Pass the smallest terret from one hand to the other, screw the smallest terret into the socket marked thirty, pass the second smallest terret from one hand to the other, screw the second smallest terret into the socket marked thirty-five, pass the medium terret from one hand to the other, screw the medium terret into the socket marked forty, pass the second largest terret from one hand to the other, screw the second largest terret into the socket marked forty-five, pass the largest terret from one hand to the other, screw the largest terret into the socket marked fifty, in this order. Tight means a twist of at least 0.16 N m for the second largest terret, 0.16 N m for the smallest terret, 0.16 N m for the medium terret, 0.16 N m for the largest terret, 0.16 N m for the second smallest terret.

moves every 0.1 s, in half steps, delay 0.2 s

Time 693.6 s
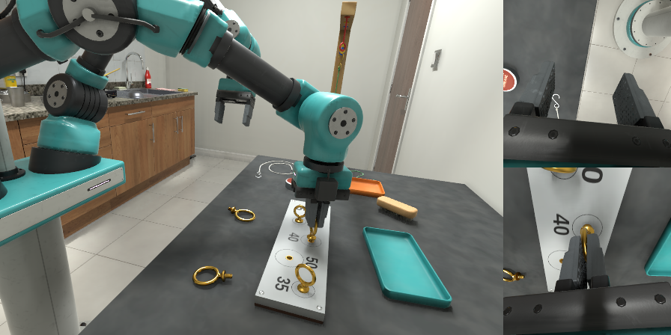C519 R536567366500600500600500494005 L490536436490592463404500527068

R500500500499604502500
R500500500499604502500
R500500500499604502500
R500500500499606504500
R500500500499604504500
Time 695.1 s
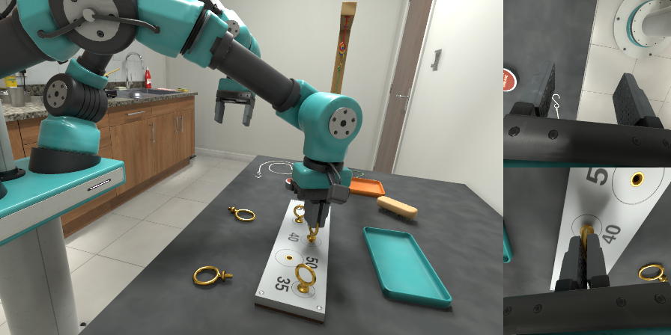C519 R536567366500600499400500490005 L490536436490592463404500527068

R500498500500604500500
R500498500500602500523
R500498500500578500500
R500498500500540500500
R500500500500514500500
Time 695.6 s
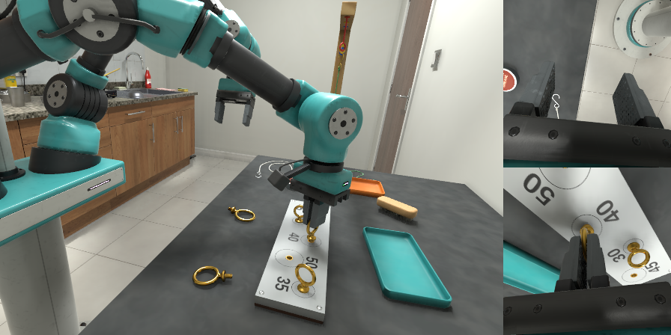C519 R536567366500600500437500578006 L490536436490592463404500527068

hold
hold
R500502500500456500519
R500502500500412500500
R500500500500396500500
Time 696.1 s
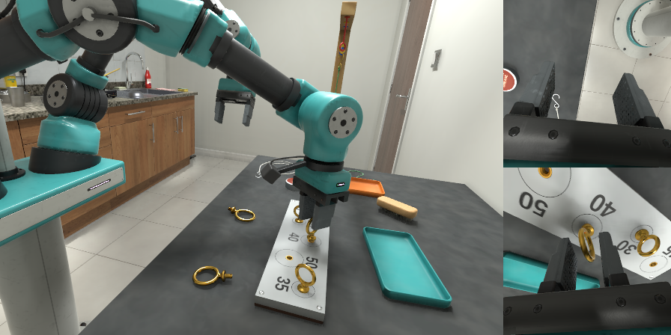C519 R536567366500600500453500588028 L490536436490592463404500527068

R500500500500394500500
R500500500502394501500
R500500500502394501500
R500500500501398498500
R500500500501396498500
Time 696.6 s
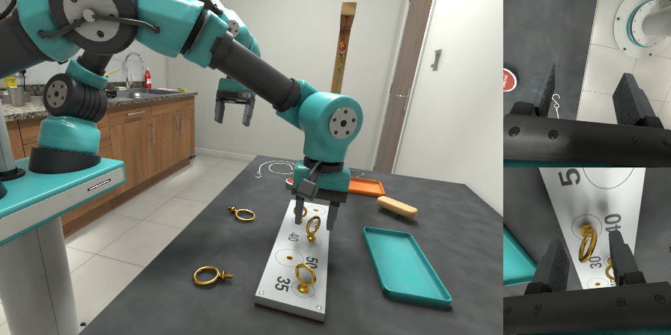C519 R536567366500600500401500515047 L490536436490592463404500527068

R500500500500394500500
R500500500500394500500
R500500500500396500500
R500500500500398500500
R500500500502396501500
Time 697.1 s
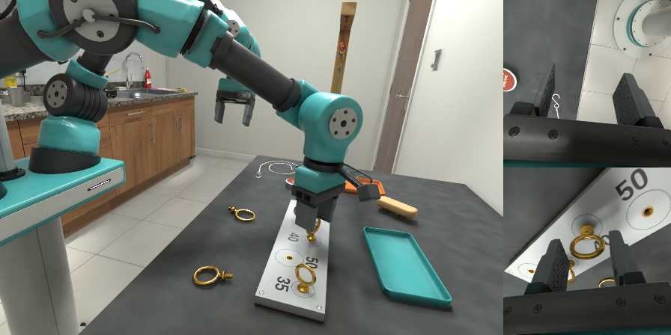C519 R536567366500600500434500425047 L490536436490592463404500527068

R500500500502396501500
R500500500501396498500
R500500500501396498500
R500498500500396500500
R500500500500396500500
